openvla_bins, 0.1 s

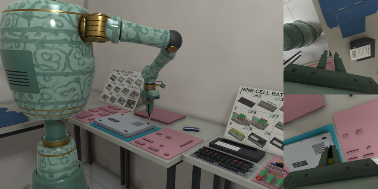R 44 88 1337, 0 97 23, 65 18 -74, 12. L -642 -37 1507, -1 97 23, -25 -23 94, 22. Base. Camera 506, 1 -97 -22

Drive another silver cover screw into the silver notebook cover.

128 128 128 128 84 117 1 128 128 128 128 128 128 51 128 128 128
